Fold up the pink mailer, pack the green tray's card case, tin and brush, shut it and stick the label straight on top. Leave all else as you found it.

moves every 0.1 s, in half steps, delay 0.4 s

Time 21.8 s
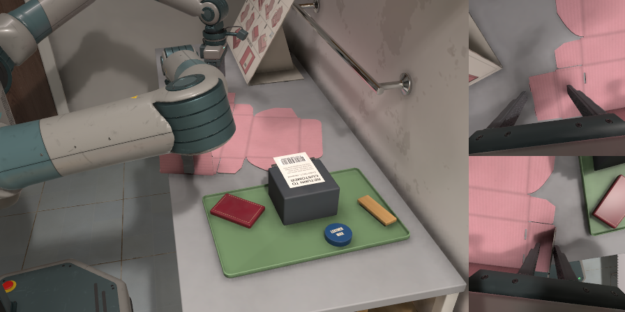C535 R465665479500600500485500401035e479582396 L479667572500600496485496401105e400577599

L495500482
L494498471
L492492469
R501498504 L494482471
L497470474
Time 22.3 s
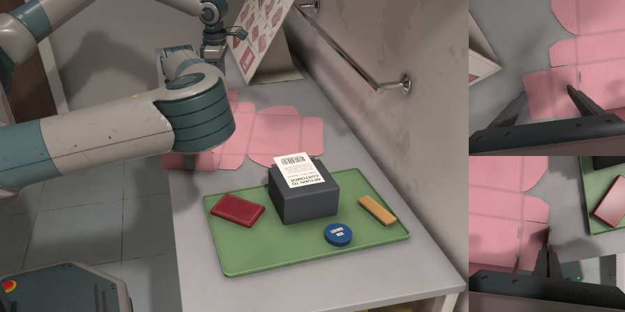C535 R465665479500600499485499401002e479582397 L479667573500600496485496401106e400577599

R501498511 L497464472493502502500
L496456470489502503506e502486494
L495452467485500502490
L493452465482500503500
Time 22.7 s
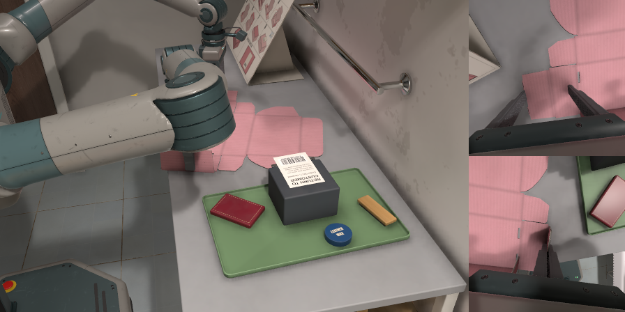C535 R464665478499600497485497401002e479581397 L479667571500600498485498401109e400576598

L494460463481500503476
L492476454478502504500
L492490454478500504477
L493504452481500503500
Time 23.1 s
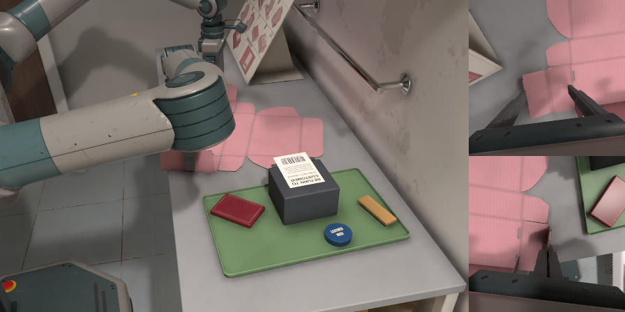C535 R464665477499600497485496401002e479581397 L479660569500600496485496401108e400572598

L491520452485500502483
L491536452
L491546458500500500490e520512489
L493548467506500500500
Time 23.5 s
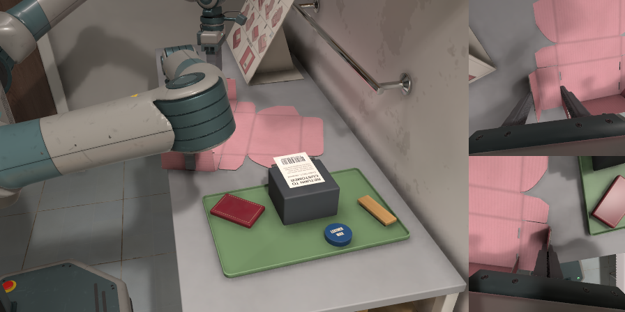C535 R465665479500600499485499401002e479581397 L478655563498599487485487402062e399572598

L496544478511500499500
L497530487
L499514498504500499500
L501484517504500499500
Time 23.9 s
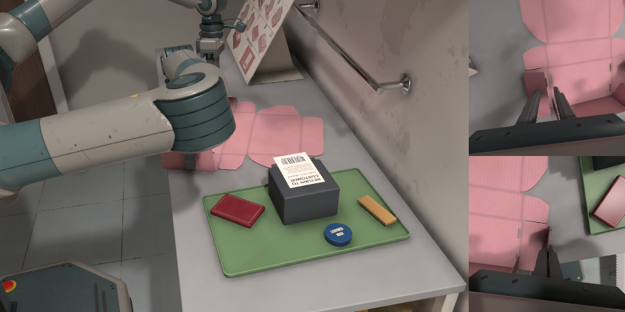C535 R465665479500600499485499401002e479581397 L477658557497598481485481403036e400575598

L504460538509500498500
L507466562513500497500
L509488573515500498500e496492501
L511514574517500499500
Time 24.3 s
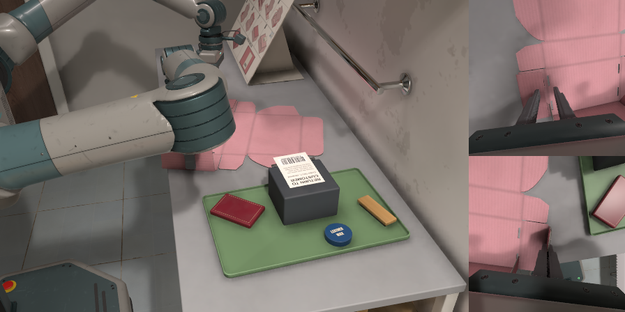C535 R465665479500600500485500401002e479582397 L476665553498599486485486402036e403575596

L509522565518500497500
L507518543
L504508524
hold
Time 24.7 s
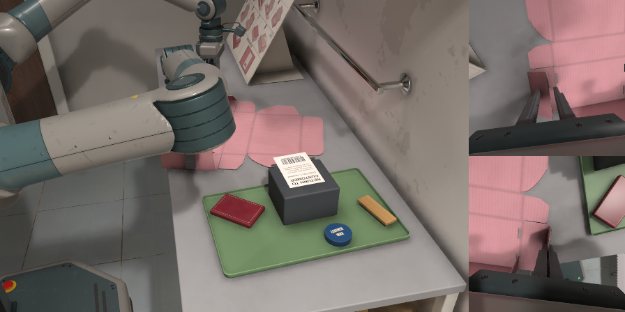C535 R465665479500600500485500401002e479582397 L477661560499600491485491402036e401573597

hold
L498498499502500501500
L499498498502500501464
hold
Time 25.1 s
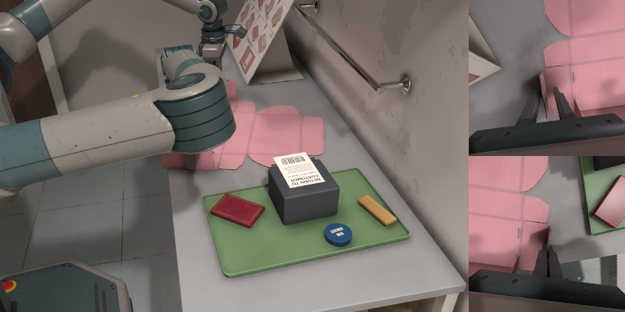C535 R465665479500600500485500401002e479582397 L479664570500600499485499401036e401574597

hold
hold
hold
hold
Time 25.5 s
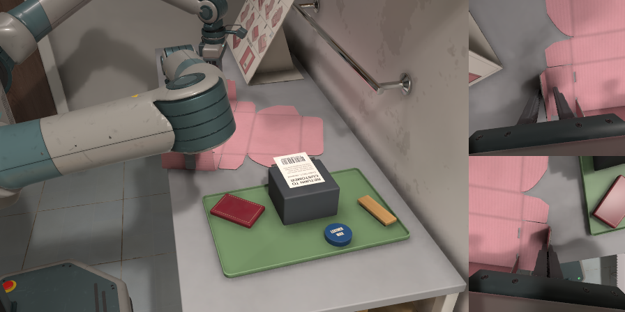C535 R465665479500600500485500401002e479582397 L479664571500600500485500401018e401574597

R503486505496500501500 L499486489504500499500
R506472510489500501500 L501472482511500497500e513486485
R506456516481500503500 L501454475520500495500e514478479
R506444524476500504500 L498442470524500496500e518470472
R505438533474500503500 L496438463526502495500
R504440537474500503500 L495440459526502495500
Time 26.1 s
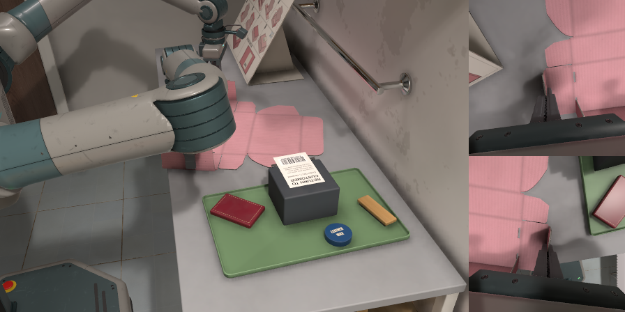C535 R465664479500600499485499401002e479581397 L479664570500600501485501401002e401573597

R503452534479500502500 L494454463522502496500
R501468525487500503500e486484558 L495468472515500498500
R498484506504500499500e496488499 L496484491496500501500
R503496490522500496515 L505496504478500504515
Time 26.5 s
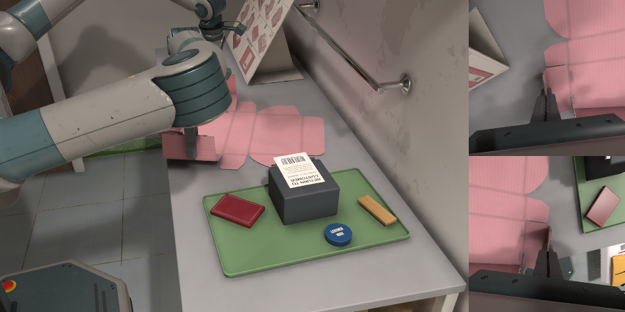C535 R466658481498599486485486402002e477576409 L479657568502599514485514402002e403567593

R535506487531500494500 L534506497470500504500
R570514495531500494532 L569514478470500504535
R601520503528500497500 L594520462474500503500e572550458
R610528508526500497540 L600526453476500504540
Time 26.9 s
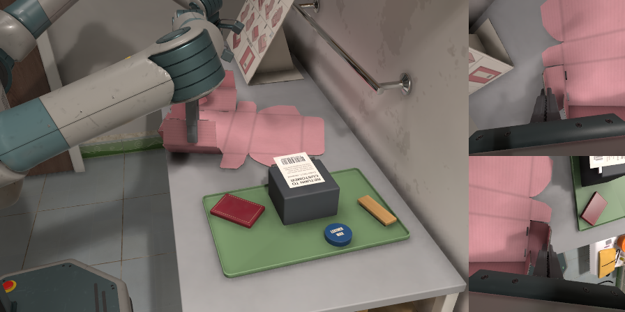C535 R466651486496597475485474405002e474572419 L479650563504597526485526405002e405562588

R590548519524500496540 L581546450477500502540
R563566526522500496530 L551566450479500502530
R533558524516500496500 L525558463485500500500
R515534514
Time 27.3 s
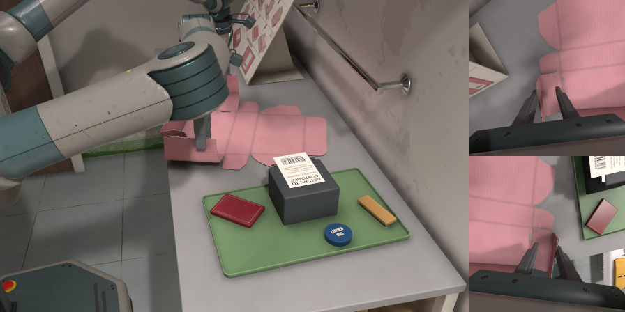C535 R473652485498599489485489402045e477575406 L485652562502599511485511402045e409569588

hold
hold
L498498499
L498500499
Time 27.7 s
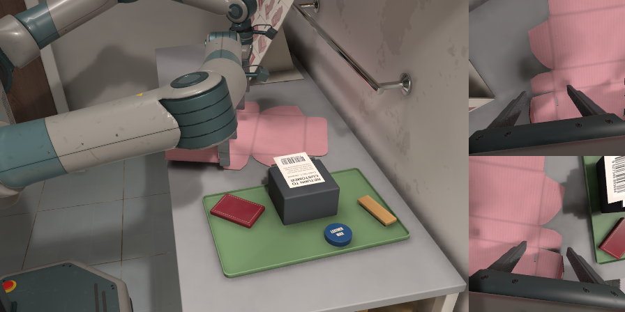C535 R488662489499600503485503401105e479584402 L498662554499600497485497401105e419579582

R504500499 L504500499
R514498496e499498502 L514498496
R516508496 L519506493500502500500
R513524497 L515524492
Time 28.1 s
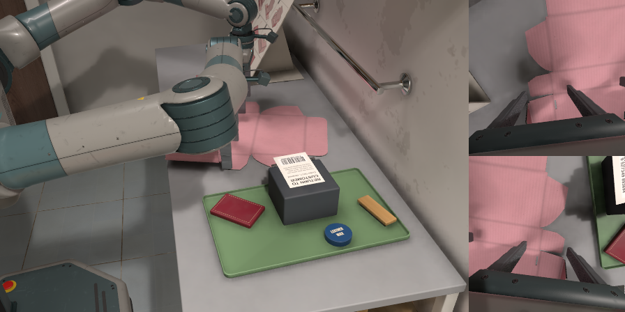C535 R489663489500600505485505401105e479585402 L499663553499600496485496401105e419579582

R505532504 L505532489e516518486
R502524509 L500526485
R503508519 L496510484
R503504532 L496500486
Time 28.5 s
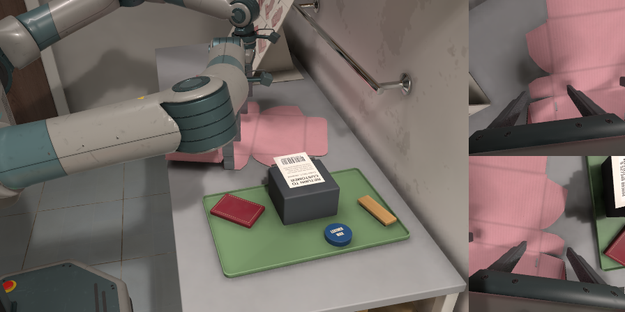C535 R490663489500600505485505401105e479585402 L500663553500600496485496401105e421580581

R504498537
R503490532504500499500 L498500493
R501478525
R500466523
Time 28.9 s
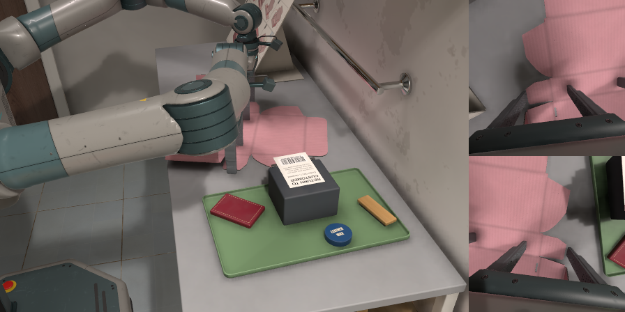C535 R491667490500600504485504401106e480587404 L501667551499600496484496401105e422582579

R501452527511500497506
R503446534518500497500 L495498480496500501506
R503444542526500495490
R504452547533500495500
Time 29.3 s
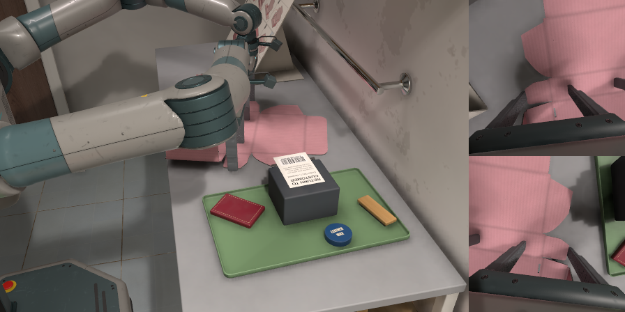C535 R492667493500600502484502401109e480587408 L502667552500600498484498401108e422581579

R505470549539500494500 L497500481
R504496551543500493481
R504522551546500492460
R506552545545500494475 L499502487494500500510
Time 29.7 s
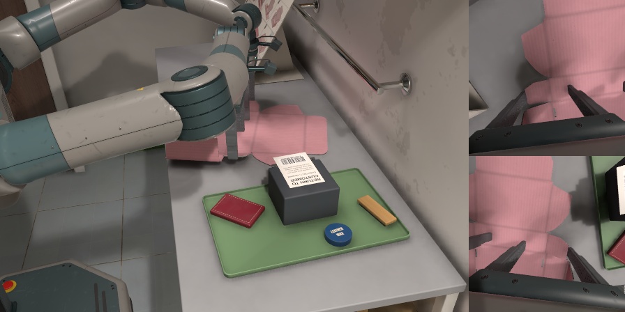C535 R493660495500600503484503401110e479583408 L501667552500600499485499401109e422581579

R505538533537500494476
R501540525528500495500e507548469
R500540521518500497492 L498500499498500499490
R501536513
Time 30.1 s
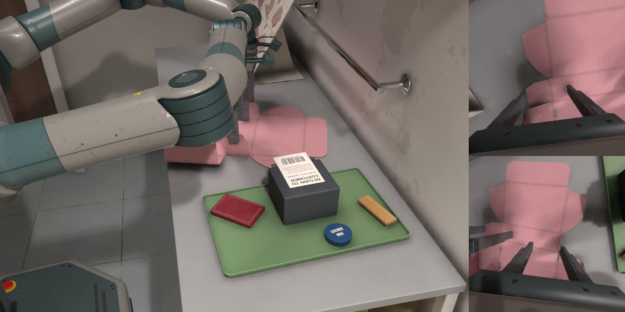C535 R493655502503597522485522404064e479585403 L501667550500600497484497401104e423582579

R501512504502500501500
R499482496494500500500
R495468472482500503500
R488466432467500505500
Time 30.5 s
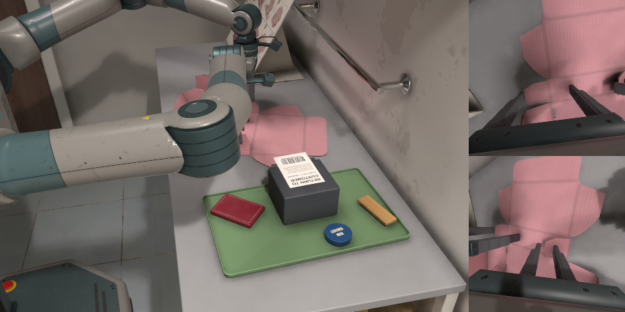C535 R494662507506592538486539409032e481593397 L501667550500600496485496401108e422581579

R485492421461500506505
R489532443463500506500
R493550473472500505500 L496500491
R498540493 L493500479
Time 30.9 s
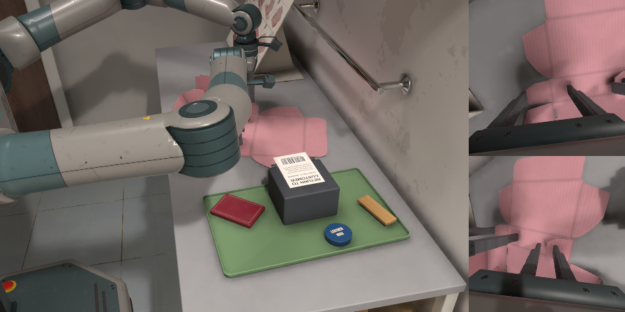C535 R494662507506593536485537408031e481592398 L501667550500600496485496401105e422581579

L493496473
L493488473
R499504502501500498497 L496476476
R499504504502500499500 L496466478496502501500
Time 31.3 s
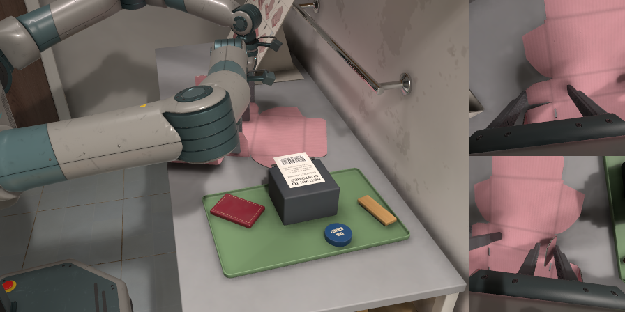C535 R493664497502598517485517403036e480589401 L501667550500600496485496401106e422581579

L495456474491502502507
L495448465484502504500
L493446459478502504490
L492454454472502505500e499504504
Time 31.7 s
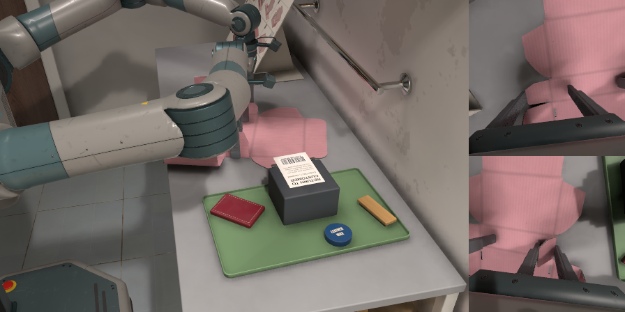C535 R493666496502599513484513402038e480589404 L501667548500600497485497401108e422580579

L491472450465502507483
L491496450460500508500
L490526447458502509473
L491552450456502508500
